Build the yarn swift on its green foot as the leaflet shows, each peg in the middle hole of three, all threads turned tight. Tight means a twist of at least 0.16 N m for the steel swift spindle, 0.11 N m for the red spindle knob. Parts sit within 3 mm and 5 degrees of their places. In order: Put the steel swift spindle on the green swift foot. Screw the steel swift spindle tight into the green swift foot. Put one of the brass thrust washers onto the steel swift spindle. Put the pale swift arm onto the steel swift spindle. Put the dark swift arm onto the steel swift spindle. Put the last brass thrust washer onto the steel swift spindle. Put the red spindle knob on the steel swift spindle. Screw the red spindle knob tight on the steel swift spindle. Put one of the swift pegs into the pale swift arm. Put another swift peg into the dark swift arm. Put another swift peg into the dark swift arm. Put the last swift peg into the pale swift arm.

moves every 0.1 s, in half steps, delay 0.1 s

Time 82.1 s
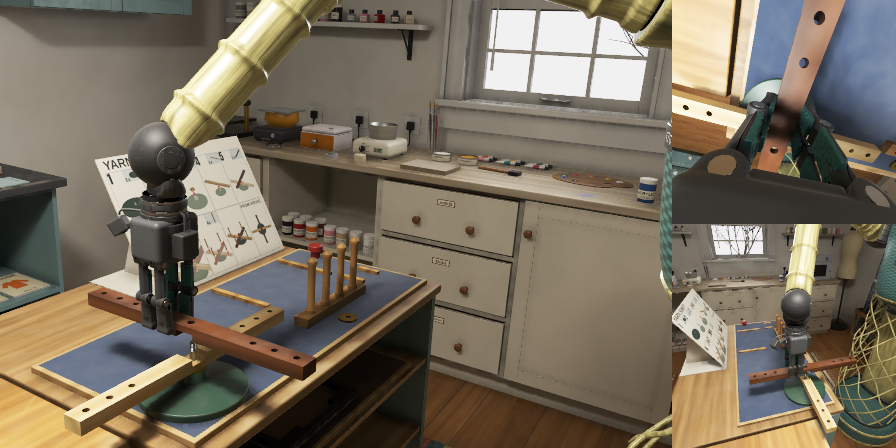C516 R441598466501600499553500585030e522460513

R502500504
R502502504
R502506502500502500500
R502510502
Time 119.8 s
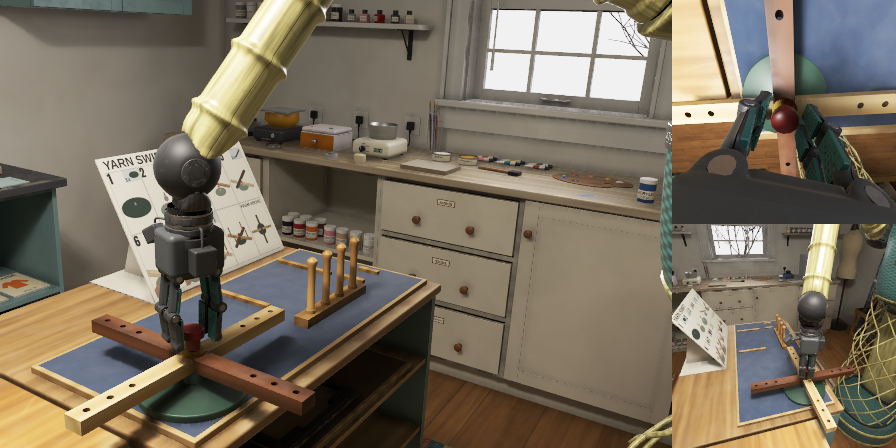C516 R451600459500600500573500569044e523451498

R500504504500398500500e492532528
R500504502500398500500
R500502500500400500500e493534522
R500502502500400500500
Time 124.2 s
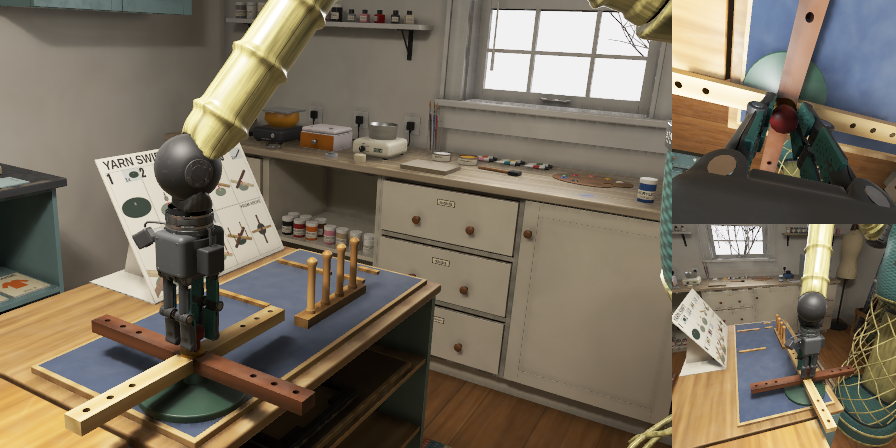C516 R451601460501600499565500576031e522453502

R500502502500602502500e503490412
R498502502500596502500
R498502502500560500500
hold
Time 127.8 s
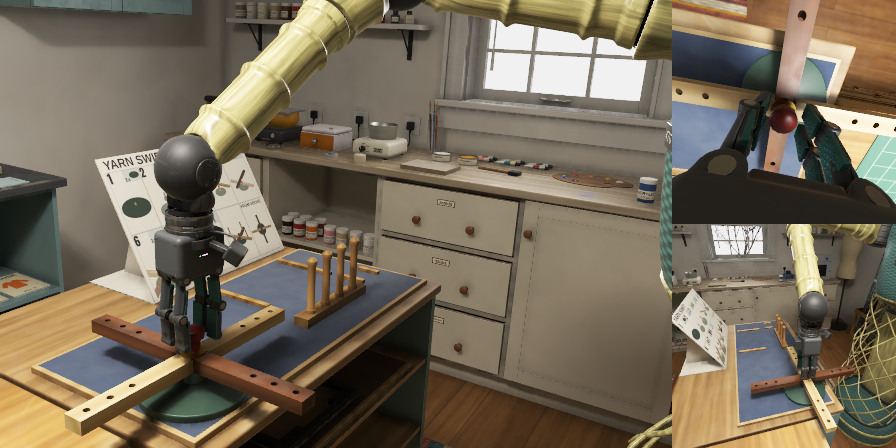C516 R451601460500600500446500416043e524477535

R502504504500408500481
R500502502498444500500
hold
hold
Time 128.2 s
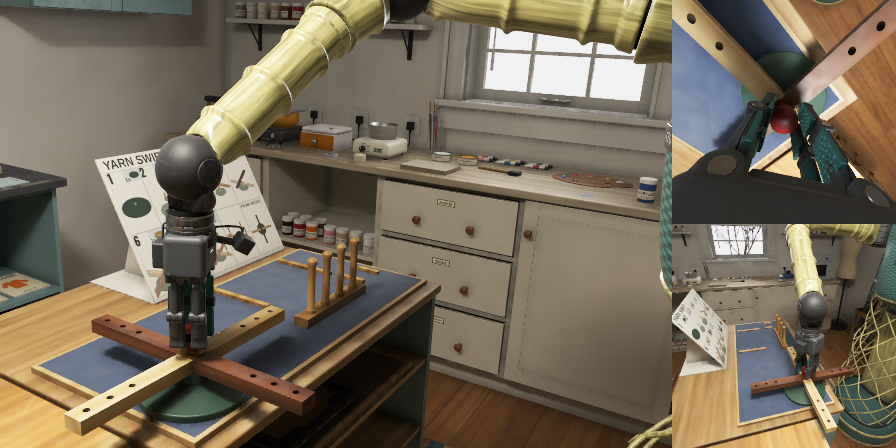C516 R451601460500600500497500400031e525480538

R500504500500510500500
R500504500500546500492e488498465
R500504500498584500500
R500504500498602500500e486484455
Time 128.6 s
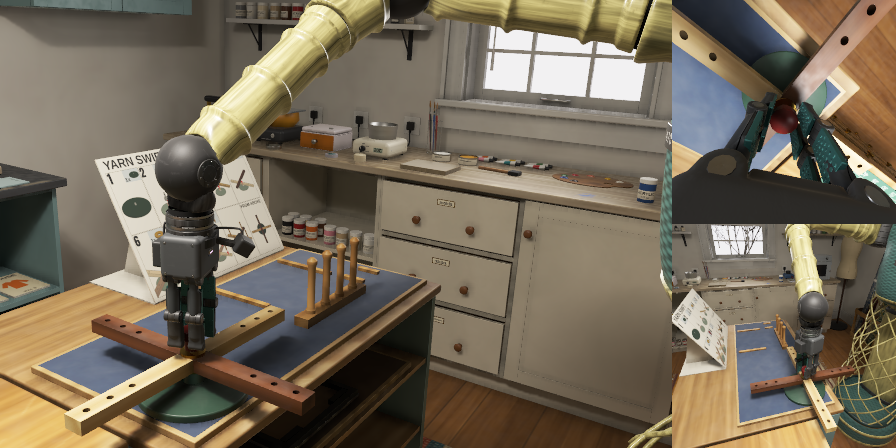C516 R451601460500600500474500404031e524480538

R500504500500604500500
R500504500500604500500e487480449
R500504500500604500500
R500502500500604500500e487484449
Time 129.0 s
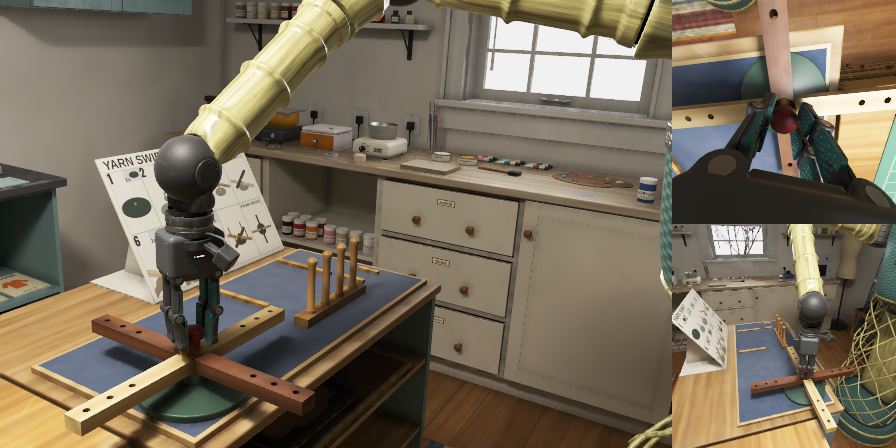C516 R451601460500600500413500451031e524475533

R500502500500604500500
R500502500500604500500
R500502500500604500500e487478439
R500502500500602500500
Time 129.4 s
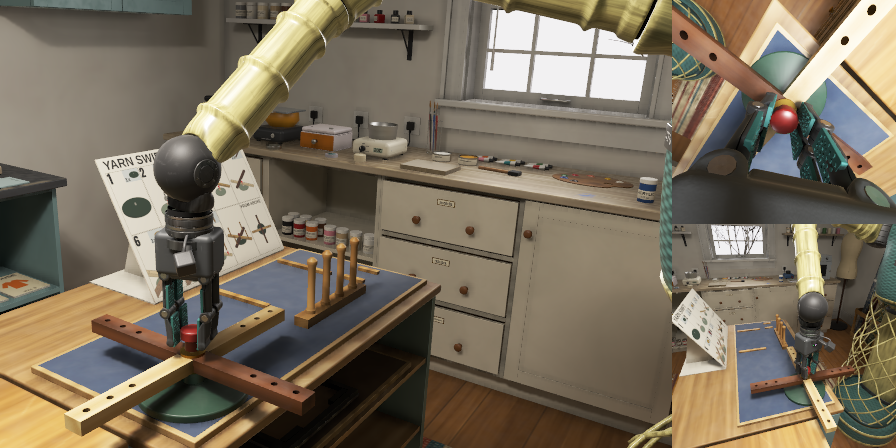C516 R451601460501600500402500518031e523469528

R500502500500602500500
R500502500500604500500e490478433
R500502500500604500500
R500502500500604500500
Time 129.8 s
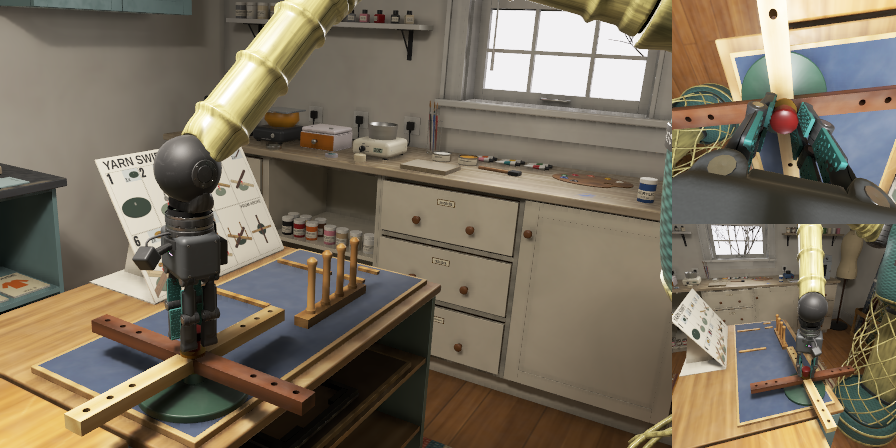C516 R451601460501600500443500582031e522463520

R500502500500604500500e492480425
R500502500500602500500
R500502502500602500500
R500502502500604500500e497482418
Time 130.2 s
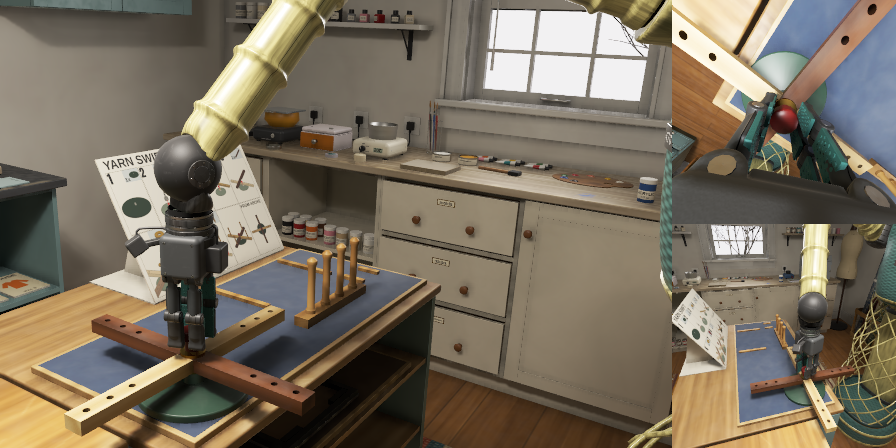C516 R451601460501600500518500598031e522457510

R500502502500604500500
R500502502500602500500
R500502502500602500500e501488414
R500502502500602502500
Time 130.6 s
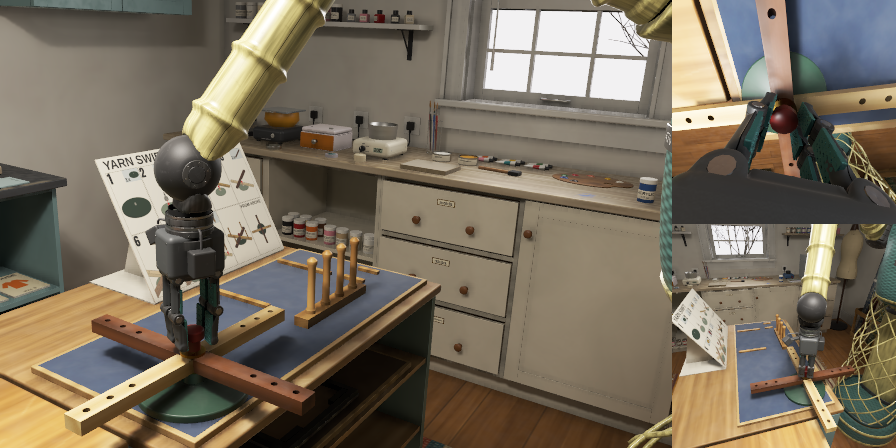C516 R451601460501600499588500548031e522452498

R500502502500594500500
R498502502500558500500
hold
hold
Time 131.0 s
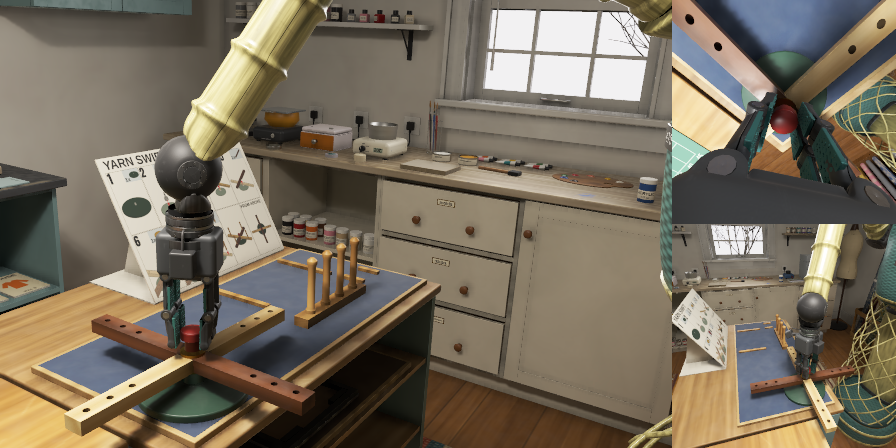C516 R451601460500600499600500494031e523449488

hold
R500502502500498500512
hold
R500502502500496500500
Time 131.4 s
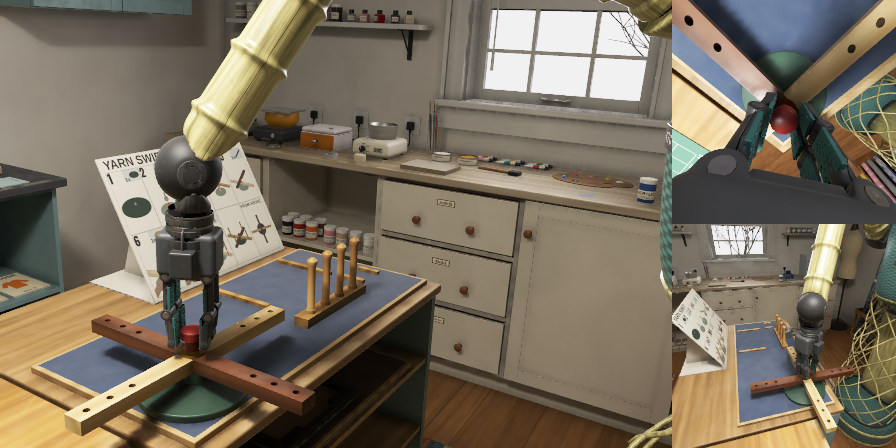C516 R451601459500600499600500494034e523449487

R500500504500488500500e497510482
R500500504500454502500
R500502504500416500500e493518520
R502504504500400500500
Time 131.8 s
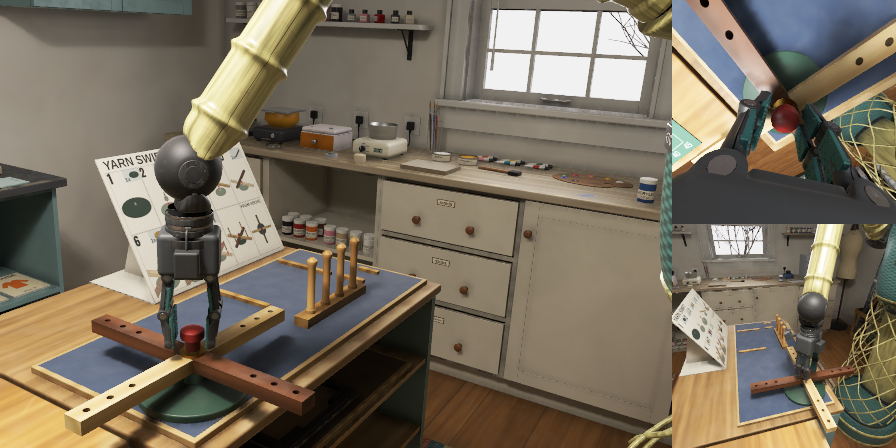C516 R451601459500600499599500510043e523449490

R500504504500398500500e492526530
R500502502500400500500
R500502502500400500500e492530528
R502504502500398500500
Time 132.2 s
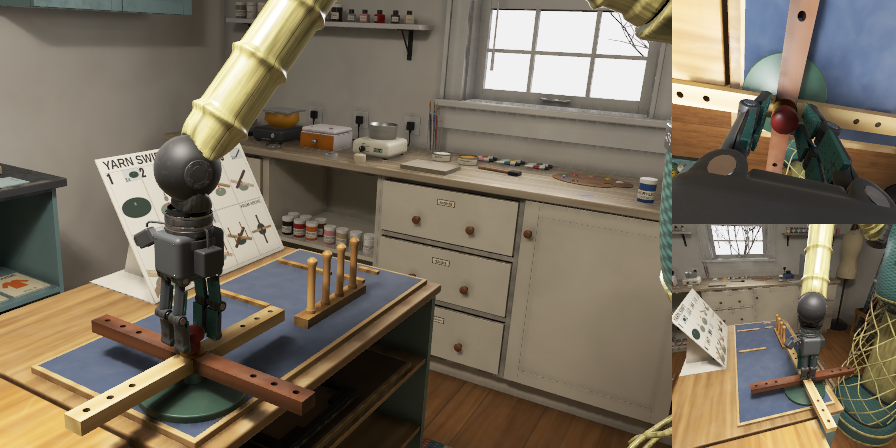C516 R451601459500600500556500583043e522453503

R500504502500398500500
R502504502500398500500e493536524
R500502502500400500500
R500502502500400500500
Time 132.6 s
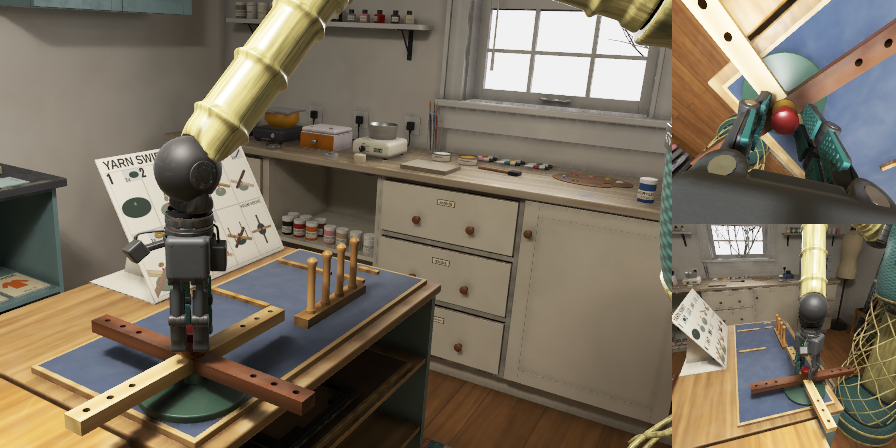C516 R451601459500600500490500600043e522459514

R500502502500398500500e493538516
R500502502500398500500
R502504504500398500500
R502504502500398500500e494536506
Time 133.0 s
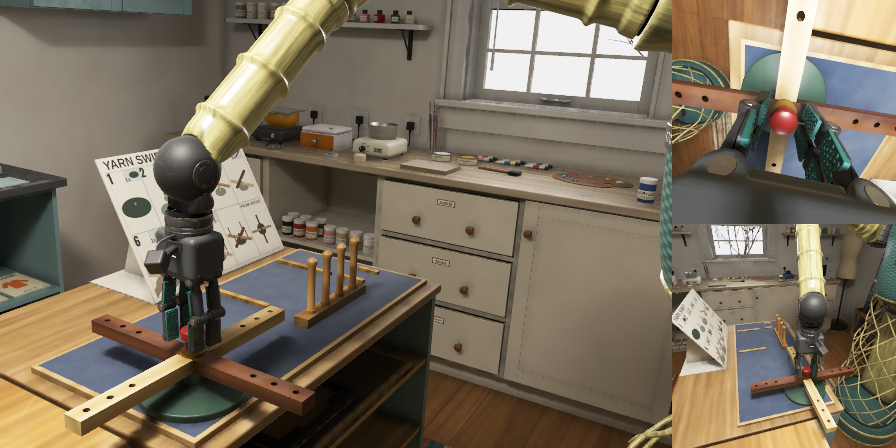C516 R451601460500600500423500564043e522466524

R500504502500400500500
R500502502500400500500
R502502502500398500500e492534498
R500502500500398500500
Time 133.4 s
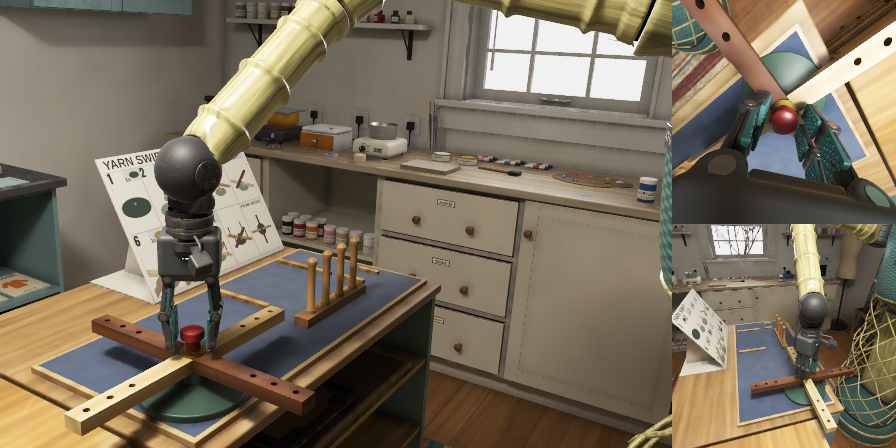C516 R451601460500600500400500491043e523472530

R500504504500398500500
R500502504500398500500e492528492
R502502500500398500500
R502504502500398500500e493528490
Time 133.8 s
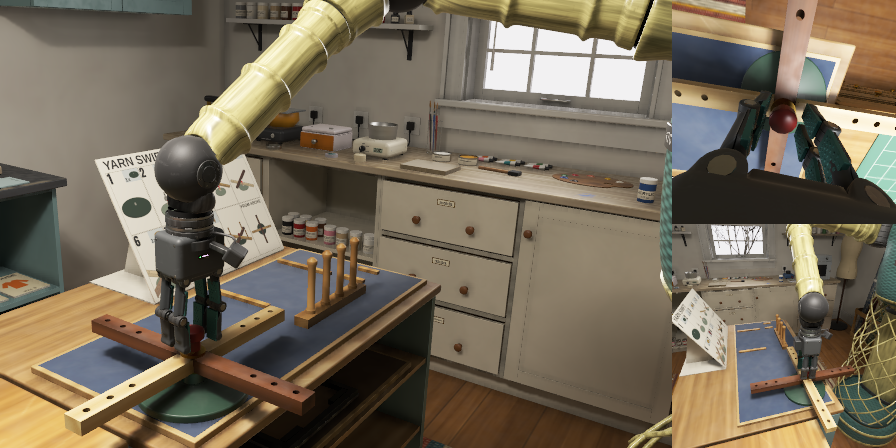C516 R451601460500600500444500417043e524477535

R500502504500406500481
R500502502500444500500
R500504502500482500500
hold
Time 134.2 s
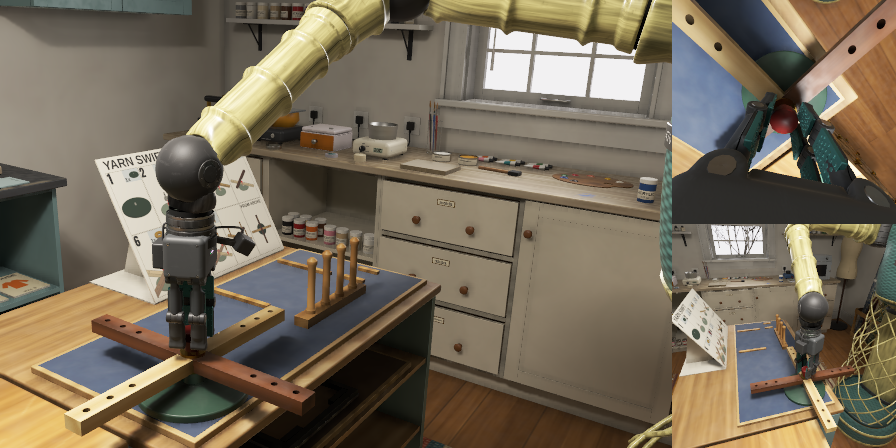C516 R451601460499600500496500400031e525481538

R502504500500510500500
R502504500500546500492e488502467
R500504500498584500500
R500504500498600500500
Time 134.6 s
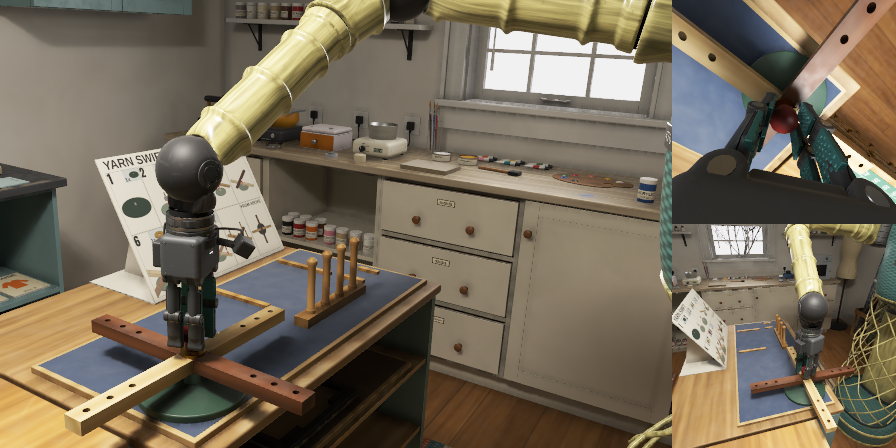C516 R451601460499600500481500402031e525481538

R500504500500602500500e485482449
R500504500500604500500
R500504500498604500500e487480449
R500504500498604500500e487482449
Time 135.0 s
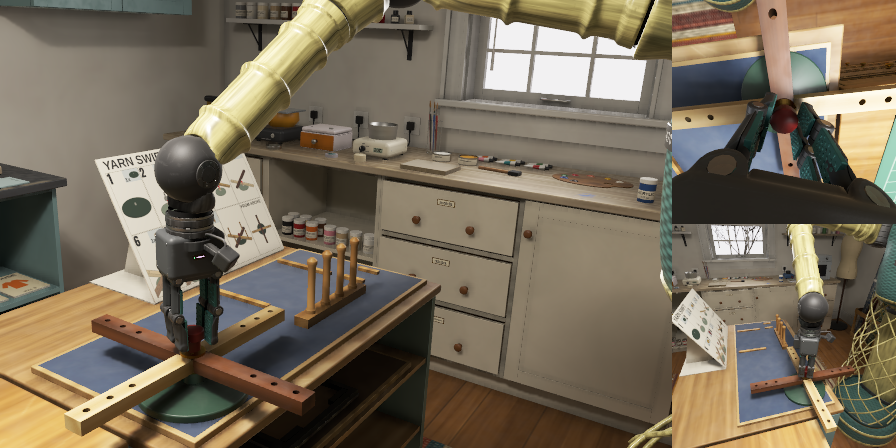C516 R451601460500600500413500452031e524476534

R500504500500606500500
R500504500500608500500e487478441
R500504500500608500500
R500504500500608500500e487478437
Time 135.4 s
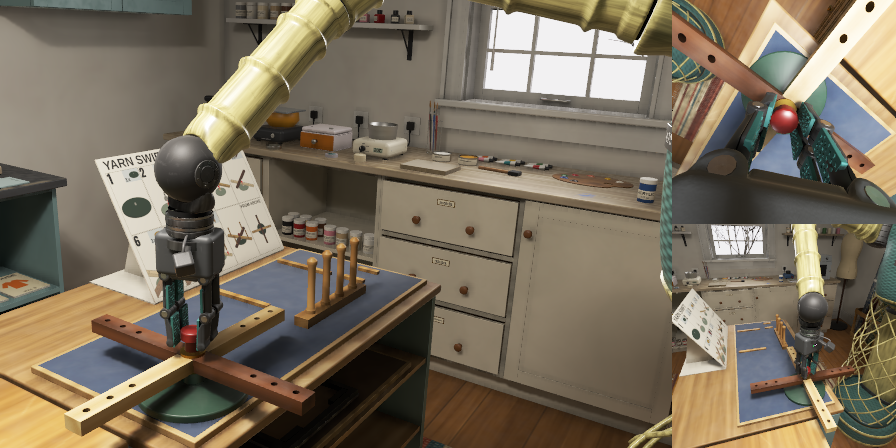C516 R451601460500600500405500530031e523470528

R500504500500608500500
R500504500500606500500e490476431
R500504500500606500500
R500504500500608500500e492478427
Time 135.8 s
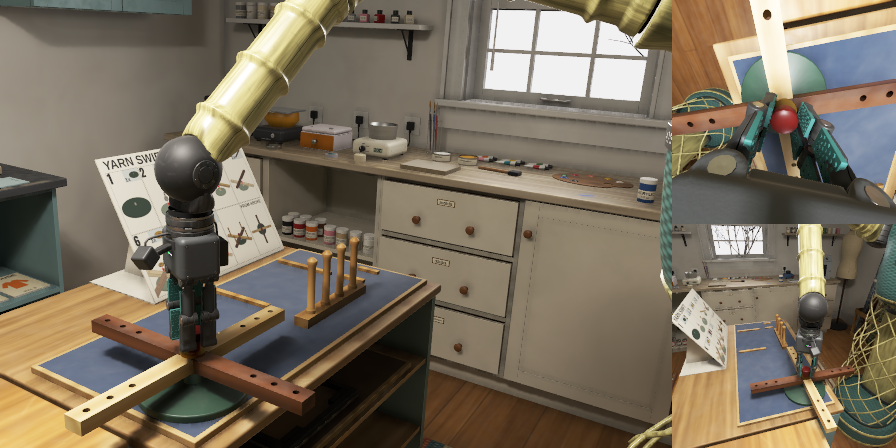C516 R451601460500600500456500590031e522463521

R500504500500608500500
R498504502498608500500
R498502502500608500500
R498502502500608500500e497482416
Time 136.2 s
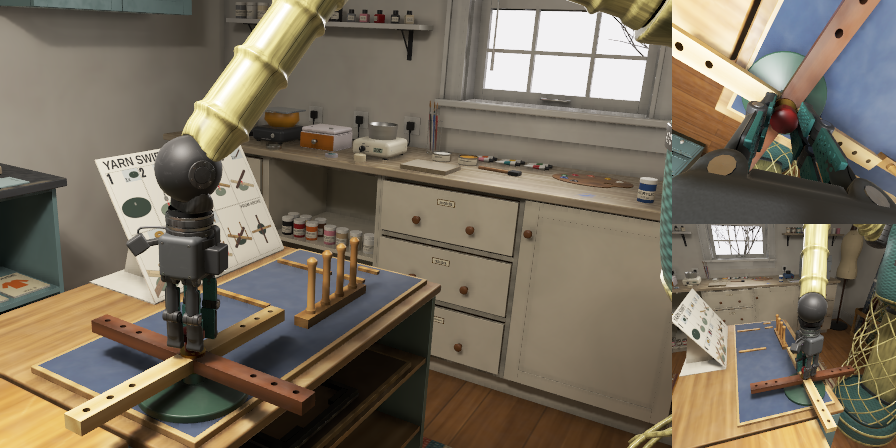C516 R451601460501600499537500593031e522457510

R500502502500606500500
R500502502500606502500e499486414
R500502502500606502500
R498502502500590500500
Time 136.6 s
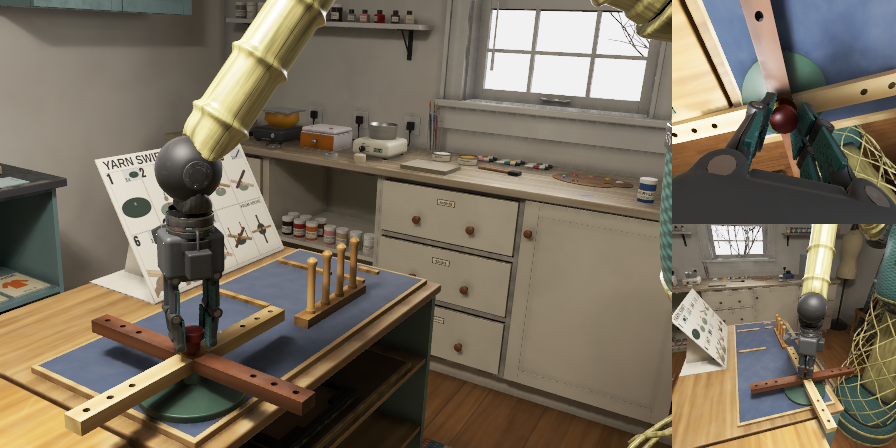C516 R451601460500600499589500545031e522452498

R498502502500568500500
R500502502500542502500
hold
hold
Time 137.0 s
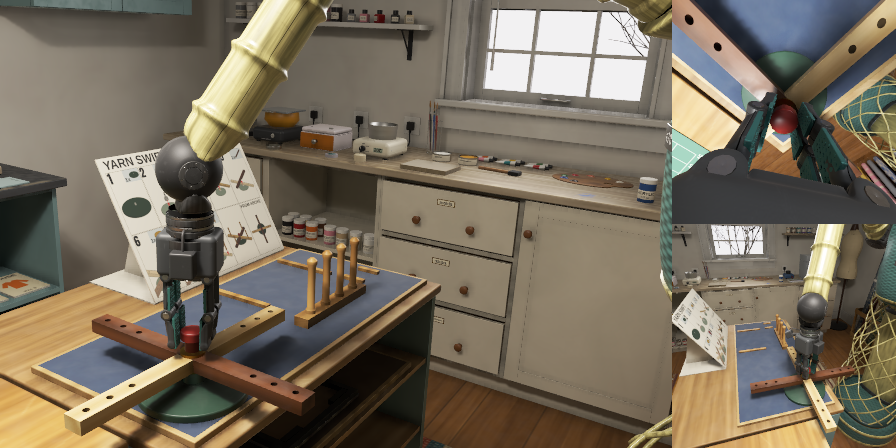C516 R451601460500600499600500493031e523449489

R500502502500502500512
hold
hold
R500502504
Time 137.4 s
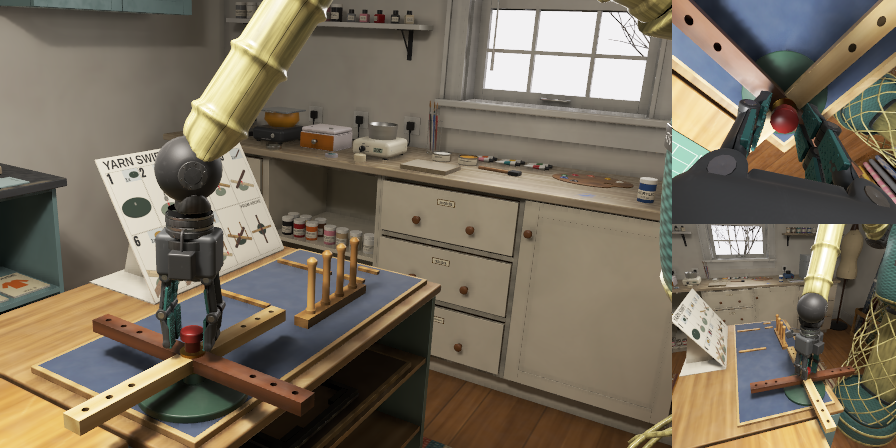C516 R451601459500600499600500492043e523449489

R500502504
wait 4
R502500504
R504500506
hold
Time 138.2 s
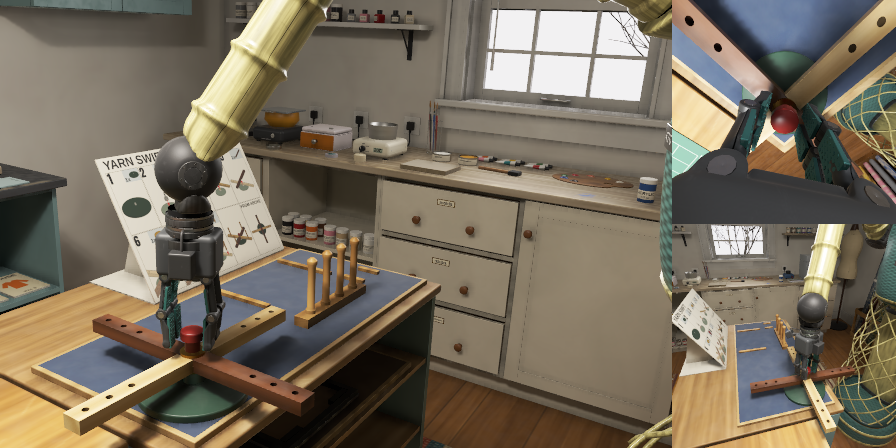C516 R451601460500600499600500492043e523449489

hold
hold
R500482502
R500462504500498500500
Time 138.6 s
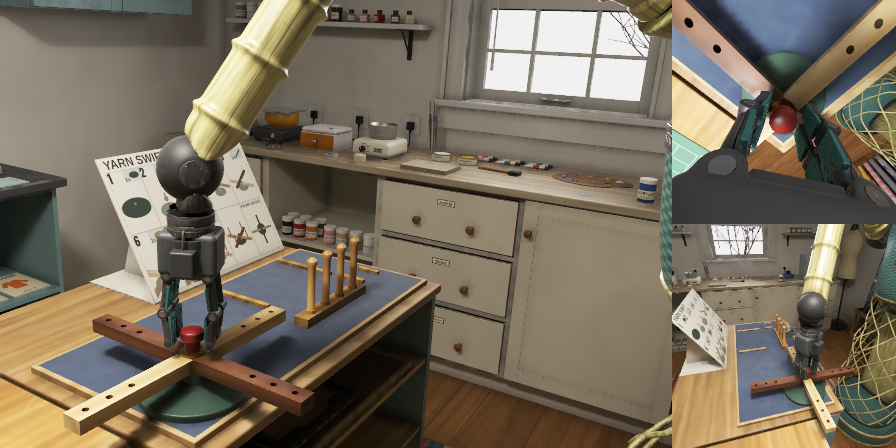C516 R451601460500600499600500492043e523449489

R503448510500494500500e513470487
R511444519500486500487e516464501
R524450543500462500500
R538460566500440498500
